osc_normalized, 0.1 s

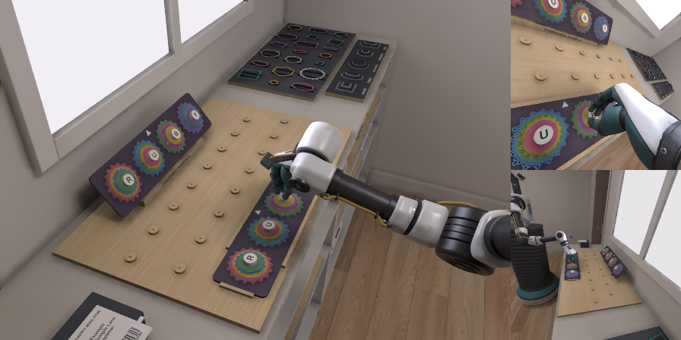R 488 -532 68, 0 1 -100, 70 -72 0, 8, tips 15 36 124, 24 59 126, 7 59 125, -10 40 66, -21 39 59. Base. Camera 264 256 756, 28 -74 -61, -93 -37 2

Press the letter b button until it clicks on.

[0.001, -0.007, -0.033, 0.000, 0.000, 0.000, 0.83, 0.000, 0.000, 0.000, 0.000, 0.000, 0.000, 0.000, 0.000, 0.000, 0.000, 0.000, 0.000, 0.000, 0.000, 0.000, 0.000, 0.000, 0.000]
